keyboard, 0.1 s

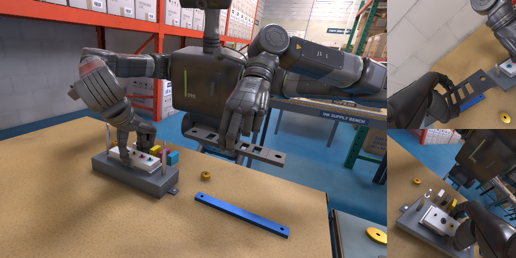R -132 297 508, 0 100 -1, 46 0 89, 39, tips 15 20 124, 24 74 125, 6 74 125, -10 43 56, -22 42 51. L 101 193 422, 0 100 0, 46 1 89, 44, tips 14 -18 124, 24 -77 125, 7 -77 125, -10 -43 56, -22 -41 51. Base. Camera 1161, 3 38 93, 100 -9 0

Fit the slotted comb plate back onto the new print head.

R> z3 thumb 0 -1 0 index 0 2 0 middle 0 2 0 L> x15
